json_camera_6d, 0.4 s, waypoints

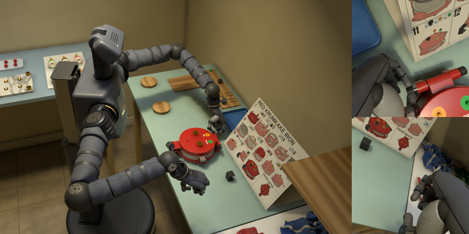R 69 281 1374, -4 75 66, 99 -6 13, 12, tips 18 28 107, 17 66 108, 7 43 74, -10 40 66, -21 39 59. L 186 85 1804, -41 91 7, -79 -32 -52, 4, tips 17 -33 106, 18 -59 108, 6 -45 62, -10 -43 56, -22 -42 51. Base. Camera 1295, 4 -75 -66
{"right": {"position": [0.069, 0.281, 1.374], "rotation": [-0.138, -0.662, 0.737, 0.990, -0.063, 0.129], "gripper": 0.012, "thumb": [0.018, 0.028, 0.107], "index": [0.017, 0.066, 0.108], "middle": [0.007, 0.043, 0.074], "ring": [-0.010, 0.040, 0.066], "little": [-0.021, 0.039, 0.059]}, "left": {"position": [0.186, 0.085, 1.804], "rotation": [0.448, 0.268, -0.853, -0.794, -0.319, -0.517], "gripper": 0.004, "thumb": [0.017, -0.033, 0.106], "index": [0.018, -0.059, 0.108], "middle": [0.006, -0.045, 0.062], "ring": [-0.010, -0.043, 0.056], "little": [-0.022, -0.042, 0.051]}, "base": [0.000, 0.000, 0.000]}

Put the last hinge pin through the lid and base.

{"right": {"position": [0.069, 0.280, 1.374], "rotation": [-0.138, -0.662, 0.736, 0.990, -0.064, 0.129], "gripper": 0.012, "thumb": [0.018, 0.027, 0.107], "index": [0.018, 0.067, 0.108], "middle": [0.007, 0.043, 0.073], "ring": [-0.010, 0.040, 0.066], "little": [-0.021, 0.038, 0.059]}, "left": {"position": [0.187, 0.090, 1.799], "rotation": [0.448, 0.267, -0.853, -0.794, -0.319, -0.517], "gripper": 0.000, "thumb": [0.017, -0.039, 0.103], "index": [0.020, -0.051, 0.104], "middle": [0.006, -0.044, 0.063], "ring": [-0.010, -0.043, 0.056], "little": [-0.021, -0.041, 0.051]}, "base": [0.000, 0.000, 0.000]}
